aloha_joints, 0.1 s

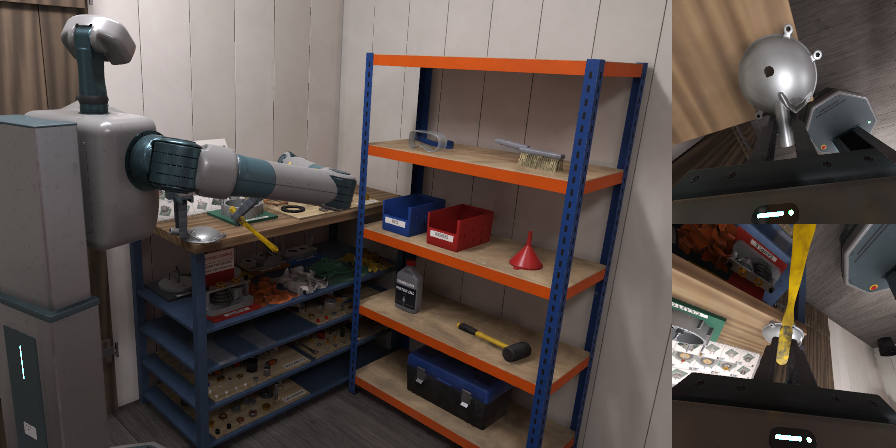R joints 76 30 -81 91 -69 60 -52, 607 31 960, -16 69 -71, -97 -23 0, 21. L joints 100 41 -117 120 -94 68 53, 510 198 887, 0 0 -100, -44 -90 0, 26. Torso joints 717. Base. Camera -822 -1152 1470, 84 47 -28, 50 -86 4
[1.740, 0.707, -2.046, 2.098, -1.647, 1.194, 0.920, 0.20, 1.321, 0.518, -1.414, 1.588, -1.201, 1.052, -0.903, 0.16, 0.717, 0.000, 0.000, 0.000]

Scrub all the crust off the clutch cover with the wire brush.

[1.729, 0.673, -2.030, 2.112, -1.655, 1.197, 1.252, 0.01, 1.326, 0.516, -1.414, 1.583, -1.198, 1.061, -0.908, 0.00, 0.716, 0.000, 0.000, 0.000]
